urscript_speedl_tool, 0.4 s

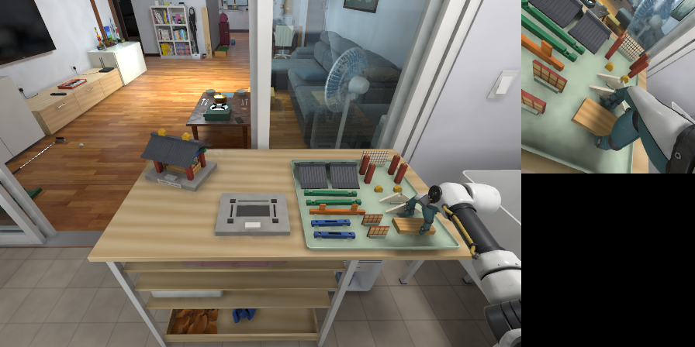R 508 592 534, 0 100 0, 1 0 100, 65, tips 15 7 125, 24 87 126, 6 87 125, -10 40 66, -21 39 59. Base. Camera 630, 0 60 80, 100 0 0

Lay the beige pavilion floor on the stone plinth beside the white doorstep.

speedl(in_tool([0.001, 0.002, 0.030, 0.00, 0.00, 0.02]), a=5)
rq_move(110)
set_thumb([-0.002, 0.000, 0.000])
set_index([0.000, -0.007, 0.000])
set_middle([0.001, -0.009, 0.000])
set_ring([0.000, 0.000, 0.002])
set_little([-0.001, 0.000, 0.003])
set_base([0.000, 0.000, 0.000])
